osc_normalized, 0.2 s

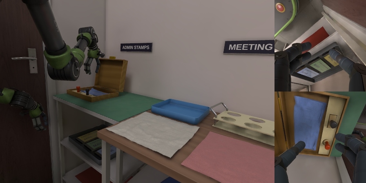R 544 133 956, -2 11 -99, -97 -25 -1, 61, tips 0 -40 145, 12 38 147, -12 38 146. L 274 251 621, 32 -2 -95, 64 74 21, 36, tips 0 27 145, 12 -26 147, -12 -26 146. Camera -72 -728 1052, 77 60 -21, 62 -78 5

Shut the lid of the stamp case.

[0.198, 0.039, 0.222, -0.020, -0.046, -0.062, -0.01, 0.000, 0.000, 0.000, 0.000, 0.000, 0.000, 0.000, 0.000, 0.000, 0.000, 0.000, 0.000, 0.000, 0.000, 0.000, 0.43, 0.000, 0.000, 0.000, 0.000, 0.000, 0.000, 0.000, 0.000, 0.000]
